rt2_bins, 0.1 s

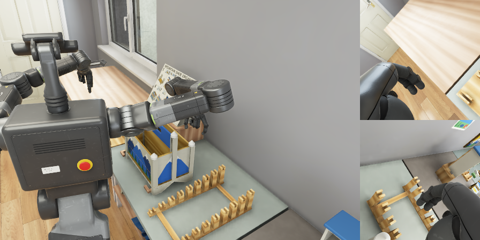R 146 -535 1110, -2 0 -100, -70 -71 2, 75, tips 15 2 124, 24 92 126, 6 92 126, -10 40 66, -22 39 60. L 598 -66 1173, 3 1 -100, -100 0 -3, 60, tips 15 -9 124, 24 -84 125, 6 -84 125, -10 -40 66, -21 -39 59. Base. Camera -794 -158 1719, 83 -27 -49, -28 -96 4

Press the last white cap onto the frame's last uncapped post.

0 122 128 139 128 128 128 57 128 128 128 128 128 128 128 128 128 128 128 128 128 128 128 128 128 128 128 128 128 96 128 128 128 128 128 128 128 128 128 128 128 128 128 128 128 128 128 128
